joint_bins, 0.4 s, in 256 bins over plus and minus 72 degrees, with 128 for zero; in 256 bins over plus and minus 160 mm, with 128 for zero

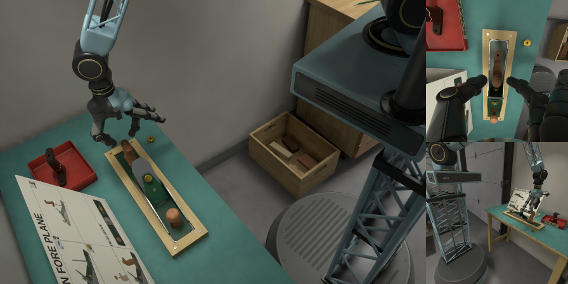R joints -40 55 8 93 -14 31 153, 559 512 170, 1 0 -100, -11 -99 0, 40, tips 0 -33 176, 30 123 158, 0 31 178, -30 125 157. Torso joints 727. Base. Camera -190 749 923, 53 -41 -75, -68 -73 -8

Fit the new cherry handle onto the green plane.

127 132 127 127 128 125 128 49 128 130 128 128 127 128 128 124 128 128 127 129 128 128 128 128
